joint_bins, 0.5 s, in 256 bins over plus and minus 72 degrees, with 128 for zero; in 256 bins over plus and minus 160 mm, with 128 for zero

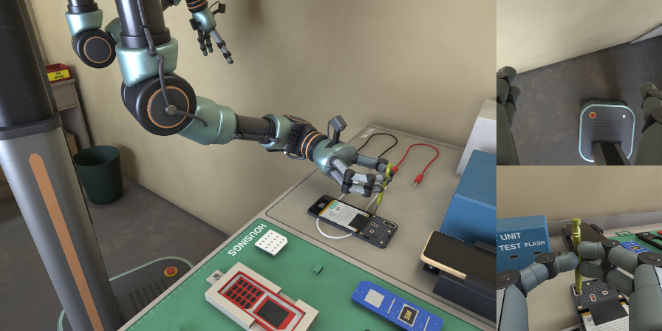R joints -4 -1 74 89 87 19, 379 -466 82, 5 -100 -2, -100 -5 2, 0, tips 0 -10 130, 12 6 131, -12 6 131. L joints -4 2 129 1 -103 91, 440 242 161, 37 0 -93, 0 -100 0, 126, tips 0 75 145, 12 -74 147, -12 -74 147. Torso joints 794. Base. Camera -73 -733 398, 47 72 -51, 84 -54 0

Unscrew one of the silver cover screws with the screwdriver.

129 128 126 128 128 129 0 128 128 128 128 128 128 128 128 128 128 128 128 128 128 128 255 128 128 128 128 128 128 128 128 128 128 128 128 128
